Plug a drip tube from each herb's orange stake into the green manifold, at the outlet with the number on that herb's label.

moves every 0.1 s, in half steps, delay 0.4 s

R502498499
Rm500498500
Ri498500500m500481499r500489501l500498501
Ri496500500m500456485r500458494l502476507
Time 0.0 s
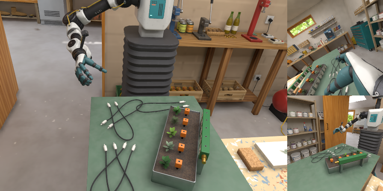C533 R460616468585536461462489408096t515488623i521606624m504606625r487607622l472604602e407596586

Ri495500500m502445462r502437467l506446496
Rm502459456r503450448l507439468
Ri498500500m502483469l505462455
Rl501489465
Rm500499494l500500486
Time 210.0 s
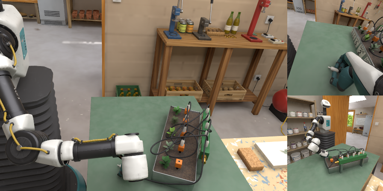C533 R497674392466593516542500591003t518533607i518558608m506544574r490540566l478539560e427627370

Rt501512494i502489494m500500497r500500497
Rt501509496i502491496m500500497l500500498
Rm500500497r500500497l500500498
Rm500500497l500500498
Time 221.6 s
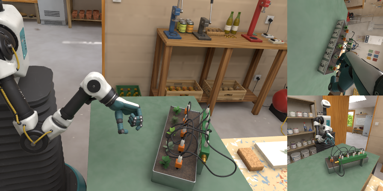C533 R503637402539566435573521565024t516520606i517574608m506544575r490540566l479539559e414652406

done
